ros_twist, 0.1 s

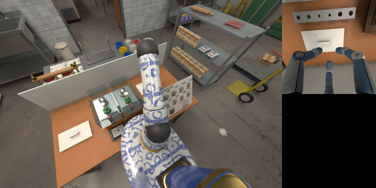R 529 -258 187, -1 2 -100, 56 83 1, 42, tips 0 -29 147, 25 15 147, -25 15 147. Base. Camera 1 116 879, 47 -27 -84, -49 -87 0

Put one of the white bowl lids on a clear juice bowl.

twist: {linear: {x: 0.037, y: -0.078, z: -0.186}, angular: {x: -0.09, y: 0.02, z: 0.16}}
gripper: {position: 0.042}
thumb: {thumb_x: 0.000, thumb_y: 0.000, thumb_z: 0.000}
index: {index_x: 0.000, index_y: 0.000, index_z: 0.000}
middle: {middle_x: 0.000, middle_y: 0.000, middle_z: 0.000}
cmd_vel: {linear: {x: 0.000, y: 0.000}, angular: {z: 0.00}}
